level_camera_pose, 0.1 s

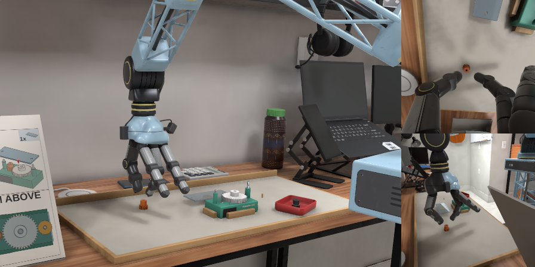R -123 345 1261, 3 100 -4, 66 -5 -75, 26, tips 0 -25 176, 30 122 160, 0 24 178, -30 123 158. Base. Camera 422, 1 16 99, 100 -5 0
R469586565503600496566495425026t500500500i500500500m500500500r500500500 B500500500

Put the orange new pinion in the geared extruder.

R469588565503600497565495425026t500499500i500505496r500503497
